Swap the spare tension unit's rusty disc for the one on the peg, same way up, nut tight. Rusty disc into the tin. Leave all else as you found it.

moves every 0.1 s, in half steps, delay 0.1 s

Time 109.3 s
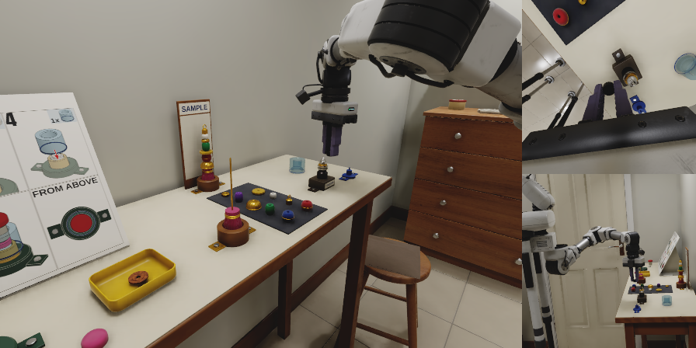C518 R542546425500600500440500580017e540486336

R492506549500434500500e489502546
R494504535500452500500
R495502524500468500500
R497502510502484501500
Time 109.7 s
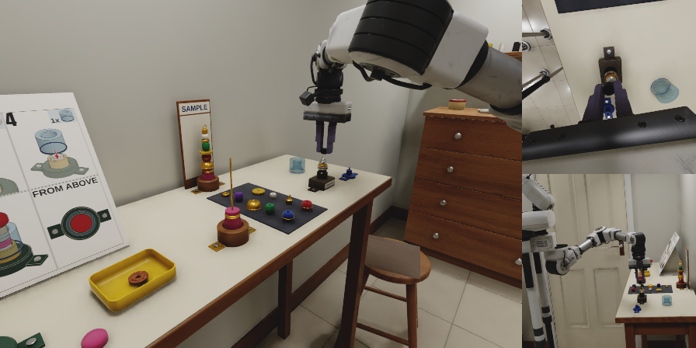C518 R540547433500600500416500554017e539486343

R499500504
hold
hold
hold
R501508498
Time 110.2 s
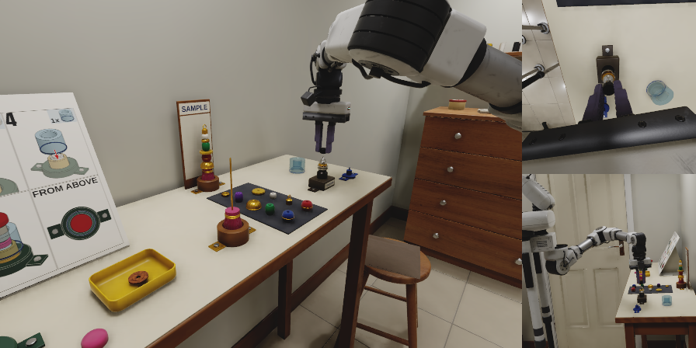C518 R540547433500600500414500551017e539485344

R501514498
R500518497
R498516499
R500510500
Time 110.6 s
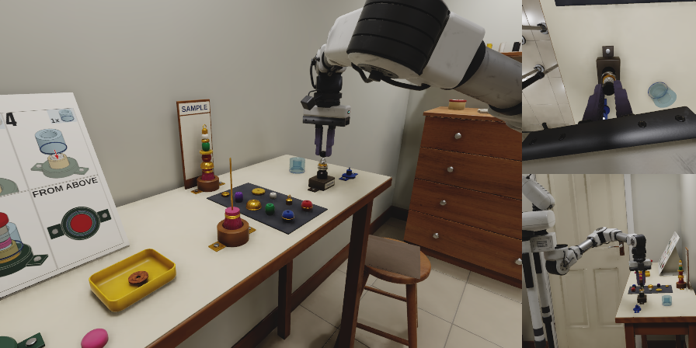C518 R540549433500600500414500552017e538486343

hold
hold
hold
R498500499500532500500
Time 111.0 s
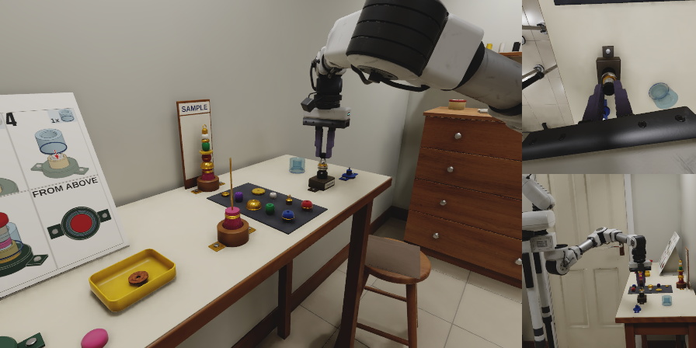C518 R540550433500600500414500552017e538487343

R498502499500566500500
R498502499500594500500
R498502499500610500500
R498502499500618500500e490536500
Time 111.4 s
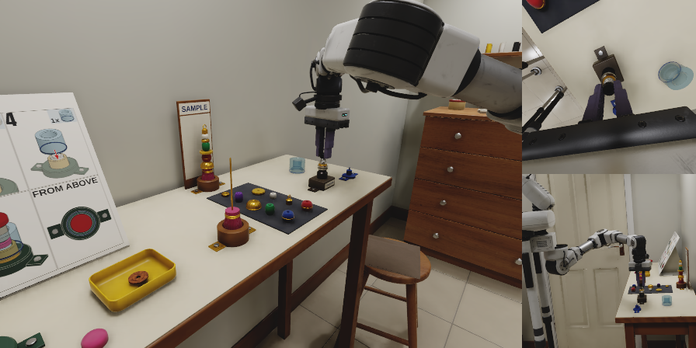C518 R540550433500600500457500590017e537491343

R498502499500620500500
R498502499500620500500
R498502499499622502500
R498502499499622502500
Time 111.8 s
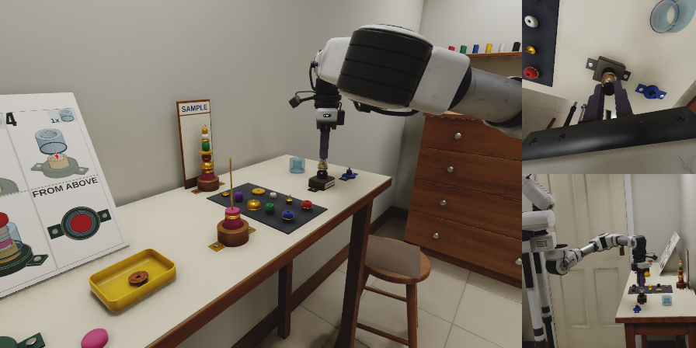C518 R540550433500600500538500593017e535497344

R498502499500622500500e493532502
R498502499500622500500
R498502499500620500500
R498502499500620500500
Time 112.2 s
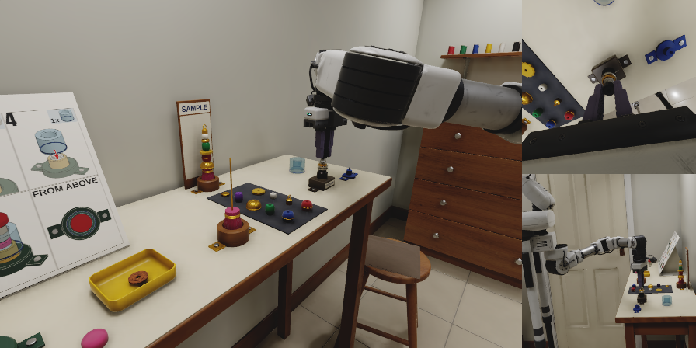C518 R540550433500600500594500534017e534502344

R498502499500622500500
R498502499500622500500
R498502499500622500500e501498496
R498502499502620501500
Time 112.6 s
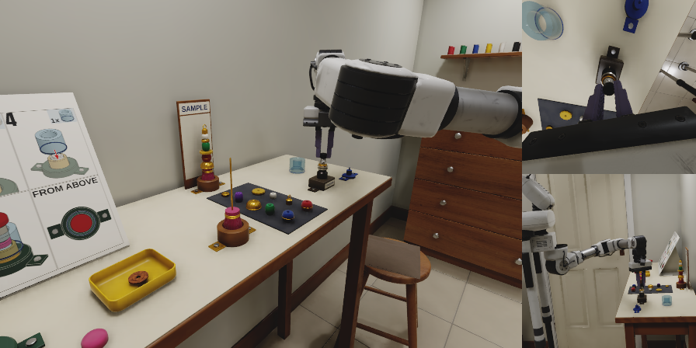C518 R540550433500600500588500453017e534505345

R498502499502620501500
R498502499500622500500
R498502499499622502500e499506502
R498502499499622502500e502480497
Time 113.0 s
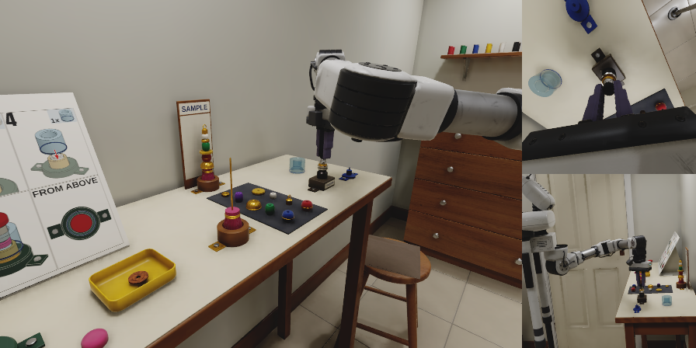C518 R540550433500600500524500403017e534506345

R498502499500620500500
R498502499500620500500
R498502499500620500500
R498502499500622500500
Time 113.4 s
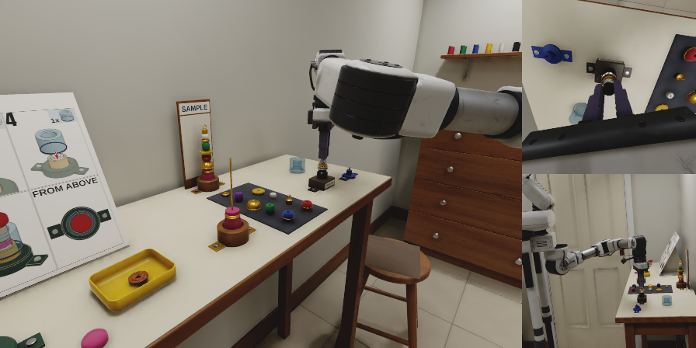C518 R540550433500600500444500417017e534506345

R498502499500618500500
R498502499502606501500
R498502499502588501510
R498502499500554500508
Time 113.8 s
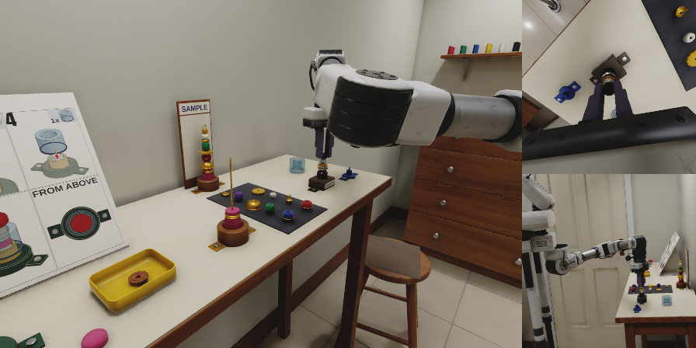C518 R540550433500600500403500476017e533509345

hold
hold
R502500501500492500500
R502500501500458500500e504470495
